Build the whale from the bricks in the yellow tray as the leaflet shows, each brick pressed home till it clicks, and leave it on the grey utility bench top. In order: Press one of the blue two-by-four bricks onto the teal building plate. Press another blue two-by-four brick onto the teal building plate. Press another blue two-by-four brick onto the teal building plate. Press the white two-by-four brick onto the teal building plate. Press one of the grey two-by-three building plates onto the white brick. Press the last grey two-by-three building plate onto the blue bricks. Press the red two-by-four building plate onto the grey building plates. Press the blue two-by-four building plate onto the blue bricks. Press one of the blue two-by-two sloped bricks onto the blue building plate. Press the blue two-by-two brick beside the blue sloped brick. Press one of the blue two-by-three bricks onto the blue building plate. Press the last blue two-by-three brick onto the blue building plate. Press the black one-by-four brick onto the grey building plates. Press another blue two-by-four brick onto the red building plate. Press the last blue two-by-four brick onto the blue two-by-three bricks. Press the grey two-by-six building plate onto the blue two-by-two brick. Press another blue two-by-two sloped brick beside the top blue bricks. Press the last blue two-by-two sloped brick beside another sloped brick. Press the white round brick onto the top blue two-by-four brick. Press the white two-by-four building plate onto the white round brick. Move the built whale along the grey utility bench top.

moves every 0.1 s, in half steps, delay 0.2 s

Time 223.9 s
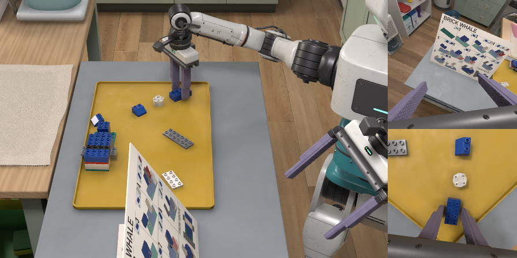C538 R485793661500600500442500581043e556751666 L550717466436576493454470584128e662696465

hold
hold
R500500500500500500490
R500500500500500500490
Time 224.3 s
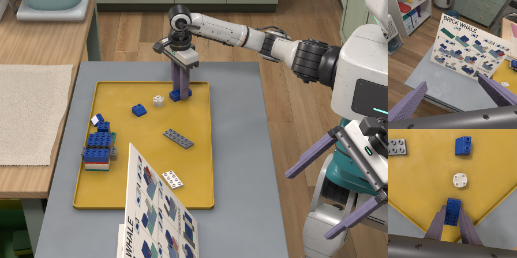C538 R485793660500600500442500581030e556752666 L550718466436576493454470584128e662696465

R500498500500500500490
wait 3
R499486498
R496468493
R481442475500506500500e466472503
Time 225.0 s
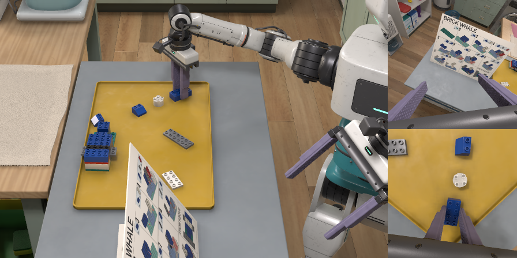C538 R485793660500600500442500581030e556751666 L550718466436576493454470584128e662696465

R465428451500512500500e448448506
R447444425500518500500e432450495
R435472406500522500500
R429490401500524500500
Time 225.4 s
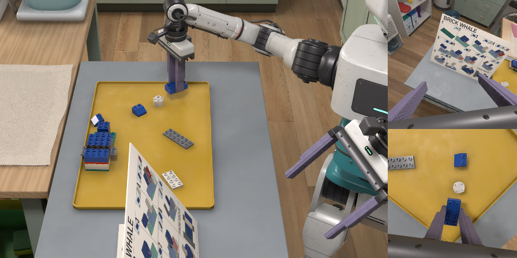C538 R481782655500600500446500584030e549745667 L550717466436576492454470584128e662695465

R428498399500524500500
R428500399499524503500
R428500396499524503500e421486442
R428498396498524501500e421478435
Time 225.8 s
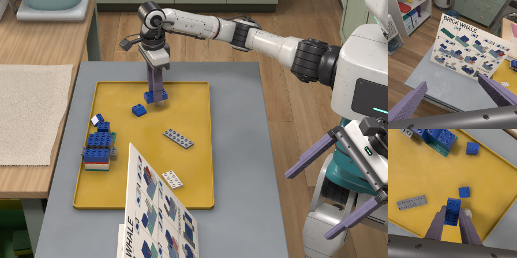C538 R466778633501600501462500592030e529739659 L550718466436576492454470584128e662695465

R427498397499524503500
R428500399499524503500
R429500401498524504500
R431500404498524504500
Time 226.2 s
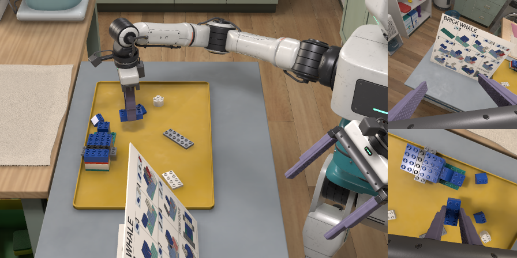C538 R450778610501600501480499598030e511732645 L550718466436576492454470584128e662696465

R438500414499522503500
R456500441498514501500e473444434 Le500500500
R476502468498506501500e489466462
R489500488e499488488
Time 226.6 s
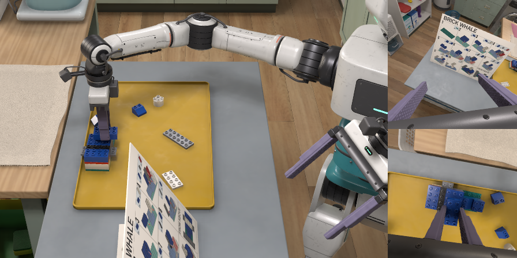C538 R435778589501600501498499600030e499717626 L550717466436576492454470584128e662696465

R496502498498500501500e499500498
Re502500503
hold
hold
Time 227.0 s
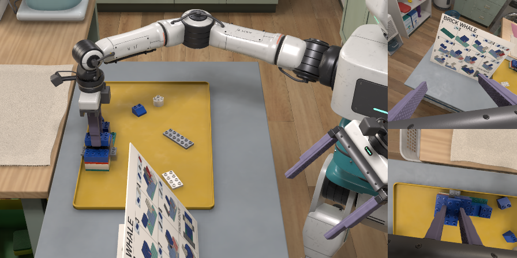C538 R431777585500600500501500600030e497712621 L550718466436576493454470584128e662696465

R501504502
R501508502500502500500
R500508500
R500508500
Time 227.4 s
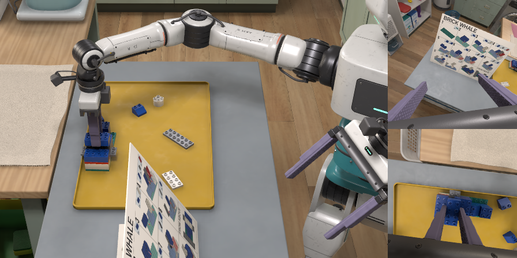C538 R431778585500600500501500600030e497712621 L550718466436576493454470584128e662696465

R500508500
R500510500
R500514500
R500522500
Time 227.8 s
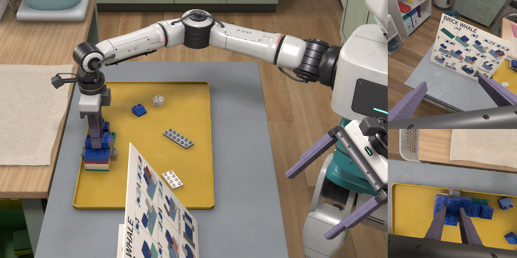C538 R431780585500600500502500600030e497713622 L550718466436576493454470584128e662696465

R500530500
R500534500
R500532500
R501530502
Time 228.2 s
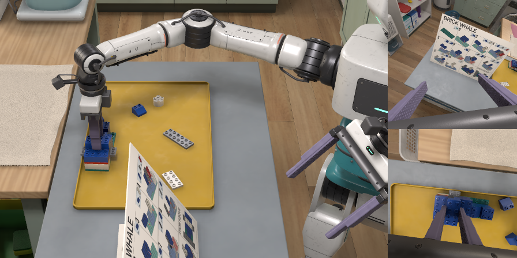C538 R431781585499600500502500600030e497712621 L550717466435576493455470584128e662696465

R500516500
R500502500
R500500500
hold
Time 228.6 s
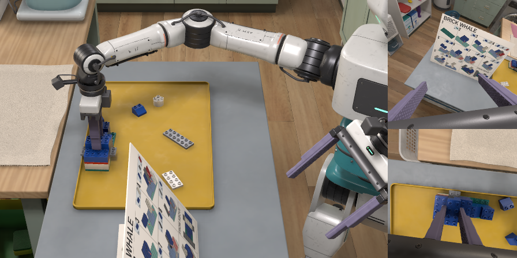C538 R431781585499600500502500600030e497712621 L550718466436576493454470584128e662696465

hold
hold
R500500500500500500510
R500500500500500500507
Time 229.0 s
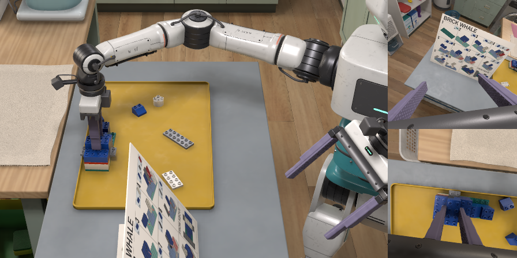C538 R431781585500600500502500600030e497713621 L550717466436576493454470584128e662696465

hold
hold
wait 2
R500496500
R500484500
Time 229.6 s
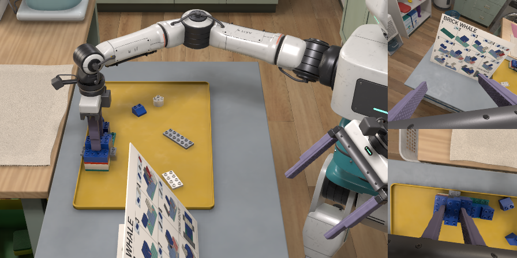C538 R431781585500600500502500600037e497713622 L550717466436576493454470584128e662696465

R502474499
R503476501
R511482505500504500506
R541492518502516499500
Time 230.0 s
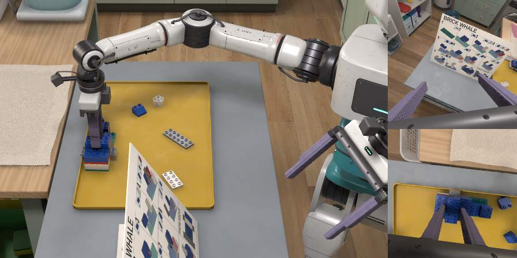C538 R431777585500600500502500600037e497712622 L550717466436576493454470584128e662696465

R570500530502528499500
R599504540499538498500
R618510546499546498500
R624524552500550500500e569592571
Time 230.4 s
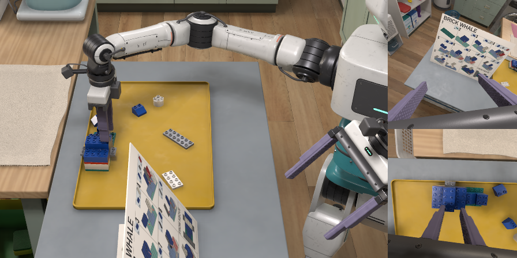C538 R440775589500600500514500599037e501720631 L550718466436576493454470584128e662696465

R623536555502550499500e583554581
R622542556502548496500e590538577
R613542550501546494500e592542561
R581534535499532496500e568532537
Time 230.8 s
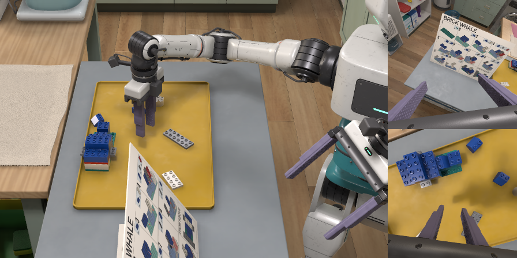C538 R466780599498600499548502588043e517742648 L550718466436576493454470584128e662696465

R546522518499518496500
R520510508
hold
R503500501502500499500
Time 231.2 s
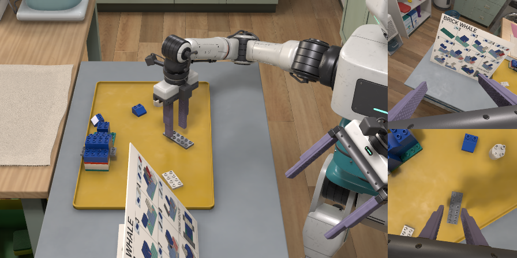C538 R484787607499600499569501573043e532749657 L550718466436576493454470584128e662696465

hold
hold
R498512501
R499524503
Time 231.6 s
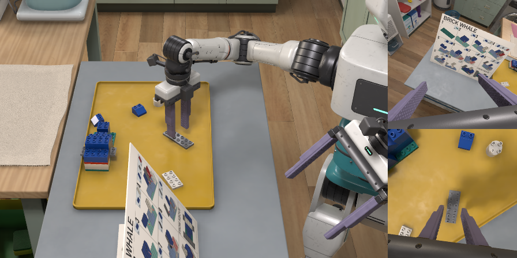C538 R485787607500600500569500572043e533749657 L550717466436576493454470584128e662696465

R499524503
R498518501
R500516500
R500516500
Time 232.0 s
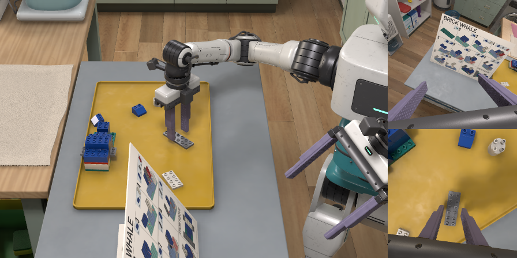C538 R485791608500600500569500572043e534750658 L550717466436576493454470584128e662696465

R500512500
R500508500500500500460
R500504500500500500460
R500502500500500500460
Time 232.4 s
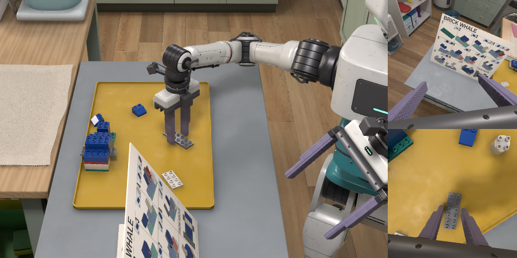C538 R485794608500600500569500572043e535751658 L550717466436576493454470584128e662696465

R500502500
hold
hold
hold
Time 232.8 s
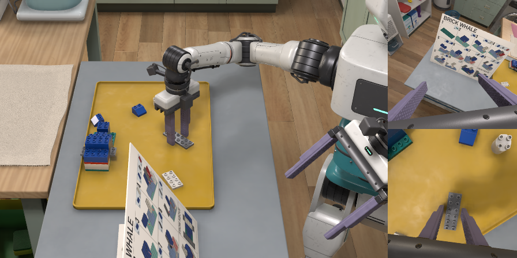C538 R485795608500600500569500572043e535751658 L550718466436576493454470584128e662696465

R500500500500500500463
hold
hold
R500484500
R494462499500498500500
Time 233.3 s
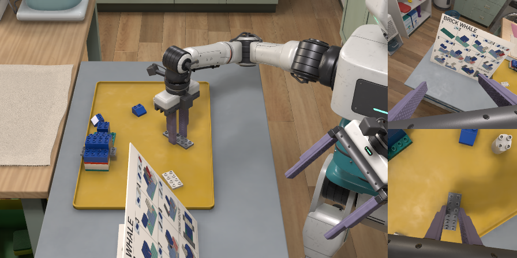C538 R485795608500600500569500572031e535751658 L550718466436576493454470584128e662696465

R468436499500488500500
R439418502500476500500e440448482
R407428502500462500500e430434475
R383450501500452500500e426434461
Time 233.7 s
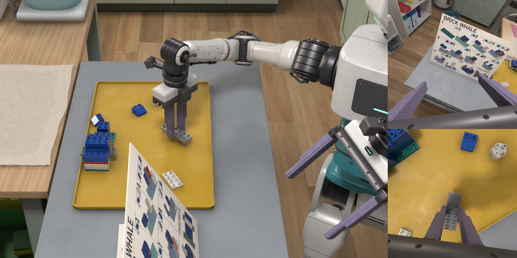C538 R482786608500600500566500575031e531748657 L550717466436576493454470584128e662696465

R371474502501448502500
R370494503502448503500e435452442
R375502504501450504500e441456436
R387502503501456504500e449450435
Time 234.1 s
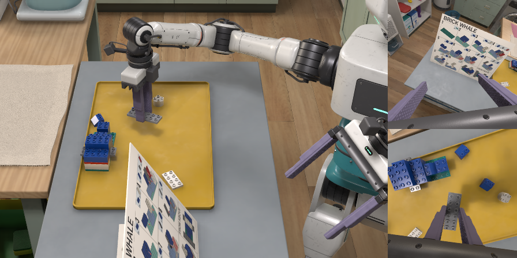C538 R458774608502600499537500593031e515734648 L550717466436576492454470584128e662696465

R417500505501468504500
R450500504501482504500
R478502503502492503500
hold
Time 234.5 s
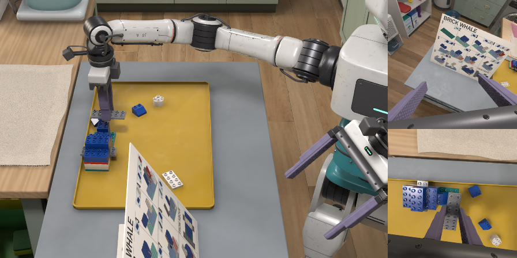C538 R434774609502600499506501600031e503722634 L550718466436576492454470584128e662696465

hold
hold
R498510501498500501500
R498518501
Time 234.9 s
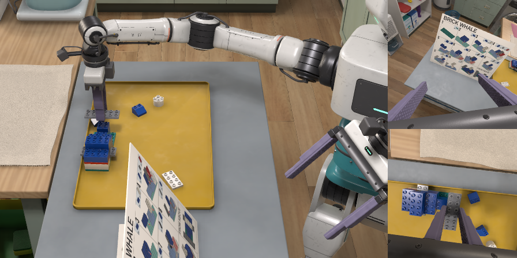C538 R432775609500600500502500600031e502721632 L550718466436576493454470584128e662696465

R500522500
R500522500
R500522500
R500520500
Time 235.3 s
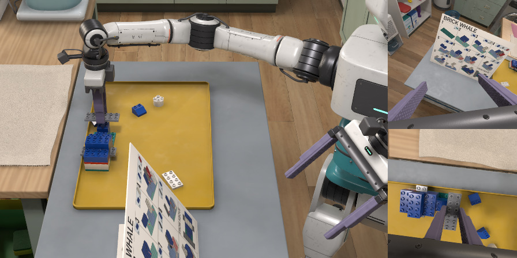C538 R431778609500600500502500600031e502722633 L550717466436576493454470584128e662696465

R500516500
R500510500
R500508500
R500508500
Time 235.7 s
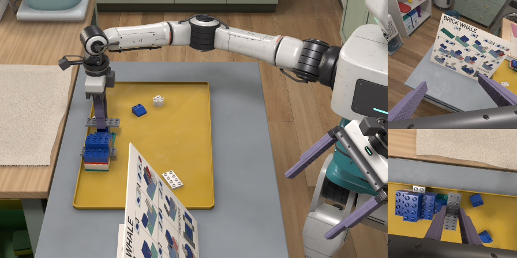C538 R431782609500600500502500600031e502722633 L550718466436576493454470584128e662696465

R500512500
R500516500
R500520500
R500522500
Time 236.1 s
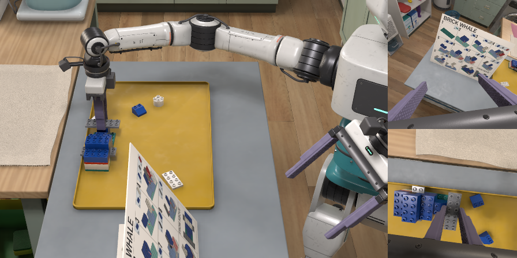C538 R431783609499600500502500600031e502722634 L550717466436576493455470584128e662696465

hold
hold
R501512502
R501504502
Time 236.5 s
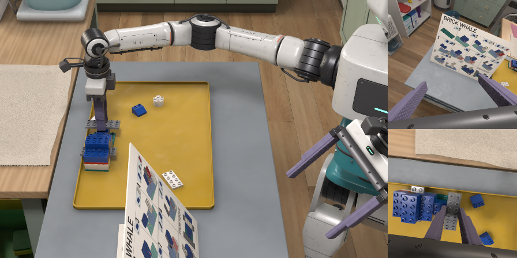C538 R431784609499600500502500600031e502722633 L550717466435576493455470584128e662696465

R500502500
hold
hold
hold
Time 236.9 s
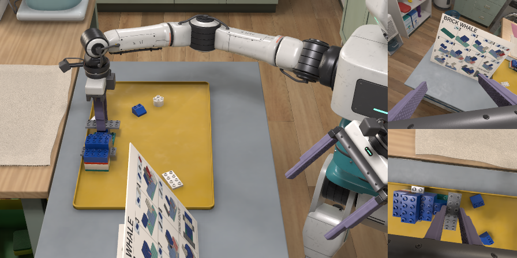C538 R431784609500600500502500600031e502723634 L550718466436576493454470584128e662696465

R500502500500500500510
R500502500500500500505
hold
hold
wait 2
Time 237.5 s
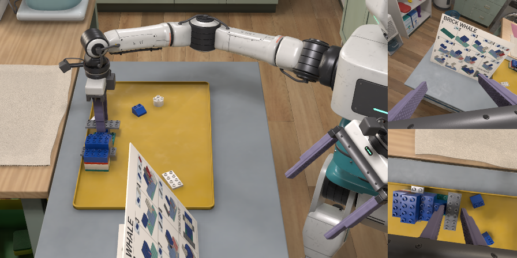C538 R431784609499600500502500600041e502723634 L550717466436576493454470584128e662696465

R500498500
R500488500
R500480500
R501482502500502500500
R506488508500506500508
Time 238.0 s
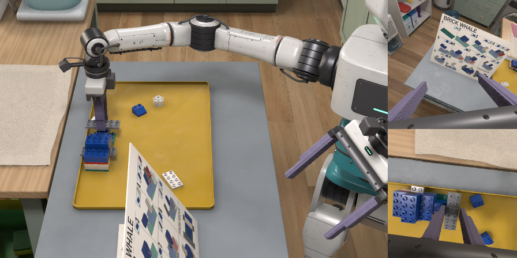C538 R431783609500600500502500600036e502723634 L550717466436576493454470584128e662696465

R523494530500524500500
R542500556502544499500
R560502575499560498500
R569506589499570498500
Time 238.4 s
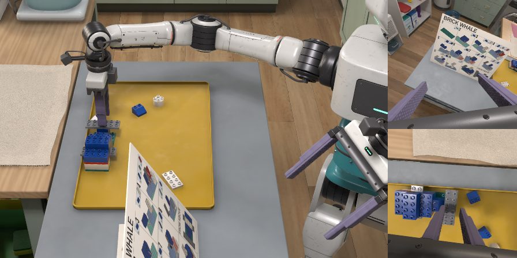C538 R434780612499600500511500599036e504725636 L550718466436576493454470584128e662696465

R570520590502572499500
R564534582502564499500
R545534557501544497500e548528533
R526526531501524497500e526506521
